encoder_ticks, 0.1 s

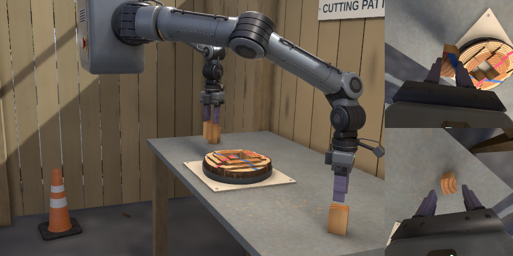R joints 86 54 -122 53 -59 18 -38, 506 -588 115, 0 0 -100, -74 -67 0, 62. L joints 93 30 -112 105 -70 -3 12, 446 146 179, 0 0 -100, 48 -88 0, 36. Torso joints 569. Base. Camera -254 -1421 520, 36 91 -21, 93 -36 1
3023,2666,654,2651,1382,2257,1620,62,3109,2392,771,3240,1256,2019,2189,36,569,0,0,2048

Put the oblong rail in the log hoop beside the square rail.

3021,2665,654,2650,1384,2258,1620,62,3119,2331,756,3219,1273,2033,1963,28,569,0,0,2048
